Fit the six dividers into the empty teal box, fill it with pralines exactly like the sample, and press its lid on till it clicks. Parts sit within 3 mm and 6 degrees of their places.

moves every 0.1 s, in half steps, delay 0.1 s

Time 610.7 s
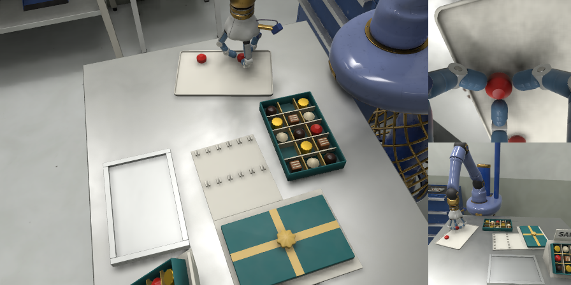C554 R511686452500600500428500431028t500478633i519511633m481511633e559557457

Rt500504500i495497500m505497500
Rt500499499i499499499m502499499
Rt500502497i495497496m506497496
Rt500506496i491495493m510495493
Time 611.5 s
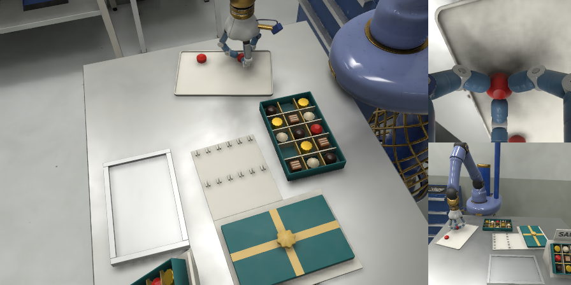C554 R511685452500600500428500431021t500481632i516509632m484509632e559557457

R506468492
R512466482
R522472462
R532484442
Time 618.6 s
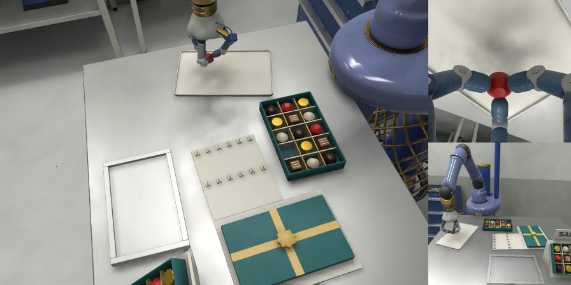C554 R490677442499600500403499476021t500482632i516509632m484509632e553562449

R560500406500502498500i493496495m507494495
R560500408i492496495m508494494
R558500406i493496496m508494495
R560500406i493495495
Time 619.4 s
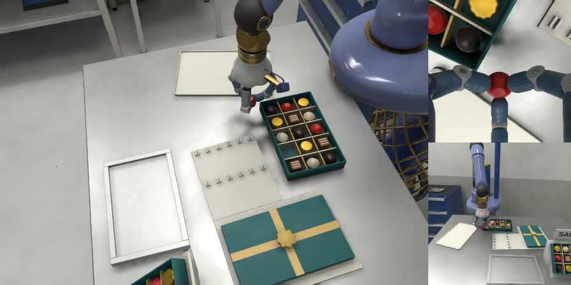C554 R515677402500600500403500477020t500481632i515508632m484509633e565555430

R560498408
R556500414
R548500424
R536502442
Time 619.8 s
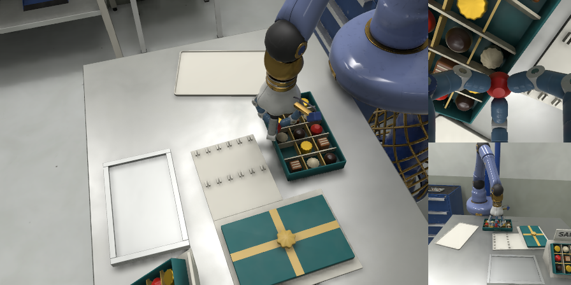C554 R528677382500600500403500477020t500481632i515509632m484509633e570555421

R524510460
R514512480
R504506492m507494495
hold
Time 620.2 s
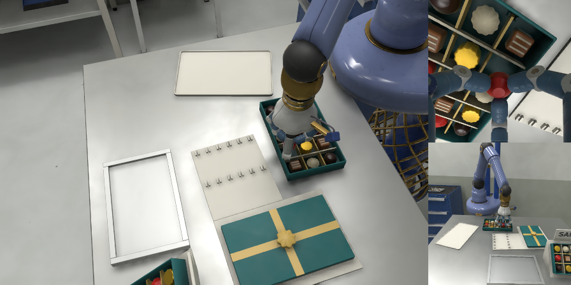C554 R534679373500600500403500477020t500481632i515509632m484509633e571557416

hold
R500510502t500505497i495496497m505495496
R498522500t500502499i498499499m502498499
R498518500t500499500i501500500m499500500
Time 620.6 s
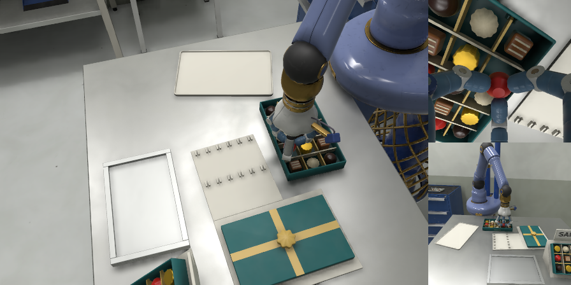C554 R534680373500600500403500477020t500481632i515509632m484509633e571557416

R500508500t500498500i501501500m499501500
Rt500497500i502501500m498502500
R500498500t500496500i504503500m496503500
R500490500m497502500
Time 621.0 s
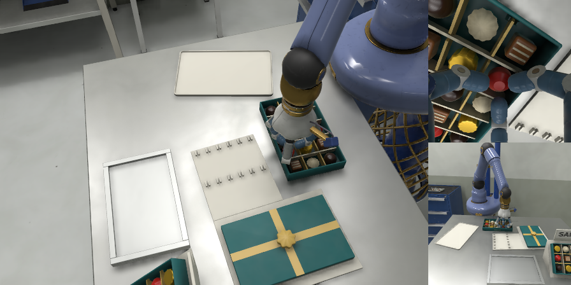C554 R534682373500600500403500477023t500479632i516509632m483510633e570559414

R500478500i503502500
R500452502
R500434502
R500452500
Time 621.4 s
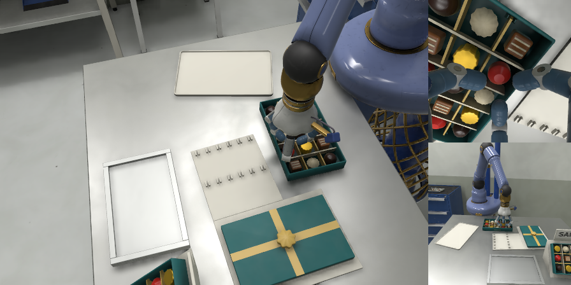C554 R534677373500600500403500477030t500477632i520512632m480511633e572556417

hold
hold
hold
hold
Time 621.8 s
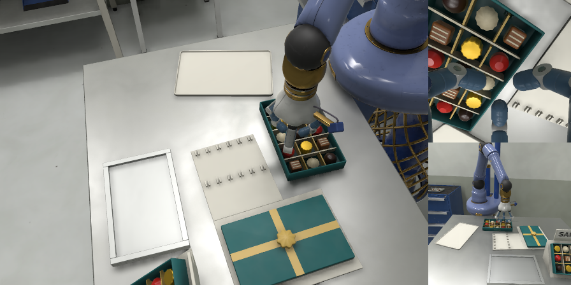C554 R534671373500600500403500477031t500477632i520512632m480511633e574554419

Rt500493506i506503506m494504506
Rt500479513i522512514m478513514
Rt500457515i536521515m464521515
Rt500456508i542524507m458524507
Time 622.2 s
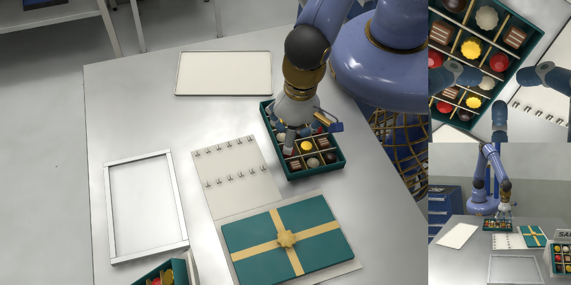C554 R534671373500600500403500477048t500468639i528516640m472516640e574554419

Rt500469501i528516501m473516501
Rt500482497i516509497m484509497
Rt500491498
Ri503502499
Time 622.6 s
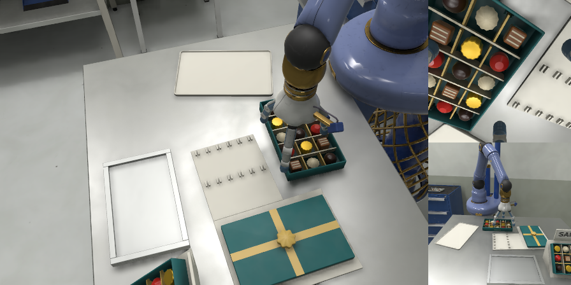C554 R534671373500600500403500477140t500423647i568539647m433539648e574554419

hold
hold
hold
R504498506t500508500i494497500m505497500
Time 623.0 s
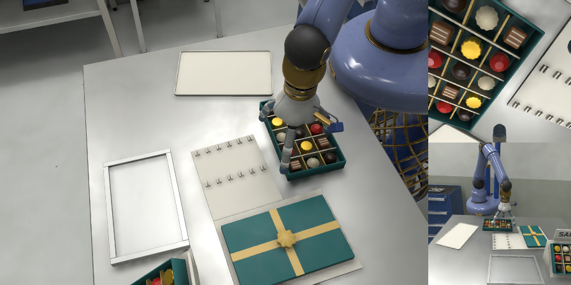C554 R534671373500600500403500477142t500418646i571541646m430541647e574554419

R506500512t500513500i489494500m510494500
R510500516t500512500i490494500m510494500
R512500520t500509500i490494500m510495500
R514500522t500506500i490494500m510495500
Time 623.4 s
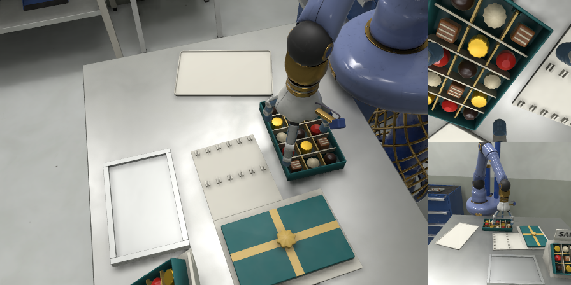C554 R536671375500600500403500477122t500431646i560535647m440535647e575553420

R514500522t500505500i490494500m510494500
R514502520t500505500i490494500m510494500
R514502520t500506500i490494500m510494500
R514502522t500508500i490494500m510494500
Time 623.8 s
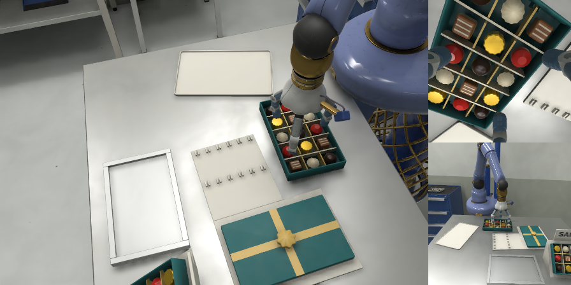C554 R539672380500600500403500477099t500438647i548527647m452528647e577551423

R512502522t500509500i490494500m510494500
R512502522t500509500i490494500m510494500
R514502522t500508500i490494500m510494500
R514502520t500509500i489494500m511494500
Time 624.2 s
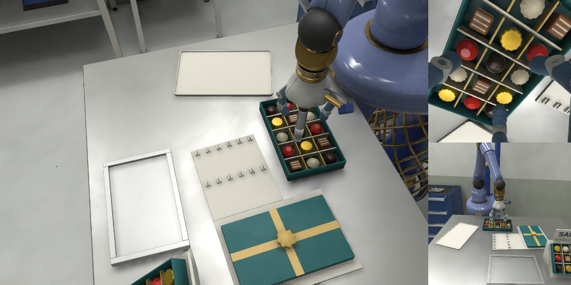C554 R541672385500600500403500477073t500449647i536520647m464521647e579549425

R514504520t500512500i489494500m511494500
R512504522t500512500i489494500m511494500
R512504522t500512500i489494500m511493500
R514504522t500512500i489494500m511493500
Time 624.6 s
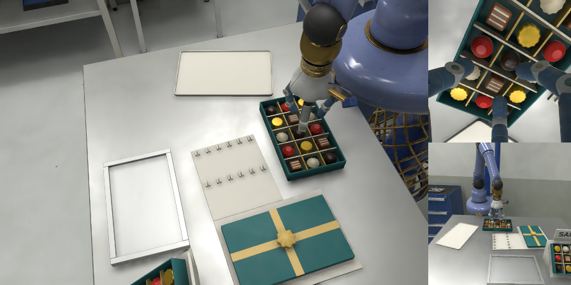C554 R544673389500600500403500477044t500463647i523513647m477514647e581548427

R514504520t500512500i489494500m511493500
R512504520t500512500i495497500m506497500
R514504522t500512500i495497499m505497499
R514506522t500508500i498499499
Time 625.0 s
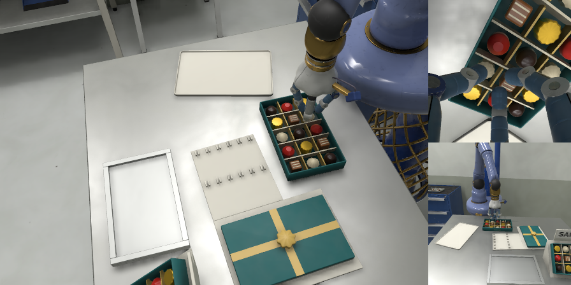C554 R547674394500600500403500477018t500478647i513508647m487507647e583547429

R514506520t500503498i492495496m508496496
R510504516t500502500i499499500m501500500
R506502512t500502499i499499499m502499499
R502502506t500507498i495497497m506496497
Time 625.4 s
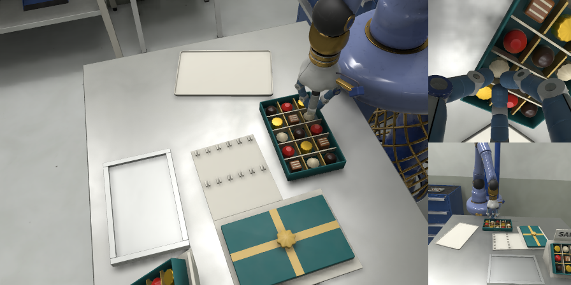C554 R550675398500600500403500477007t500485646i508505645m492505646e584546431

Rt500501500i502501501m498501501
Rt500500501i500500501m500500501
Rt500504498i493497497m506497496
R500500500500498500500t500500501i500501500m500501500
R500502500500488500500t500500501i503502501m496502501
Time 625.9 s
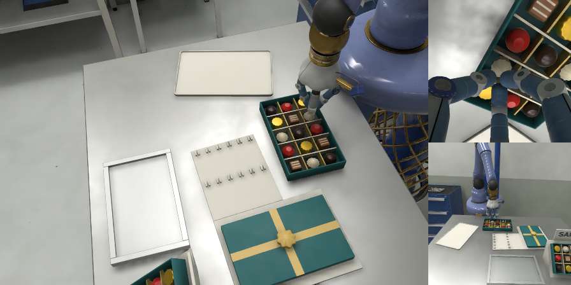C554 R550675398500600500403500477002t500488645i507504645m493504645e584546431

R500504500500474500500i504503502m496503502
R498502500500458500500
R498500500500444500500
R498500500500438500500
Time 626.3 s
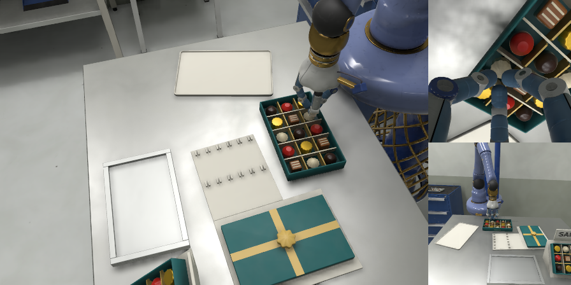C554 R550676398500600500409500459007t500488646i510506646m490506646e583546431

R498502500500440500500
R498512500500452500500
R498522500500466500500
R500524500500482500500
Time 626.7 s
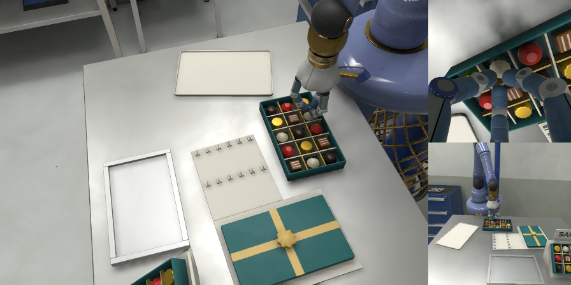C554 R549677398500600500434500425008t500488646i511506647m490506646e581547432

R500518500
R504508500
R506502500
hold
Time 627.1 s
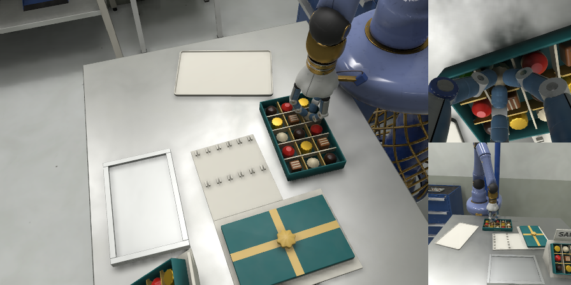C554 R549681398500600500440500420008t500488646i511506647m489506647e578548431

R502498500
R500486500i499499500
R498472502
R486476508500512500500
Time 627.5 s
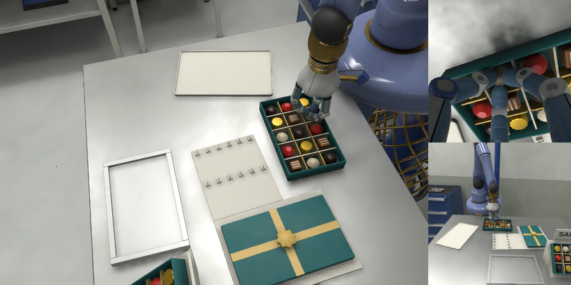C554 R550679398500600500440500420008t500488646i511506647m489506647e579548431

R472486516500526500500
R456494526502540500500
R446498530502550500500
R454512528500544500500
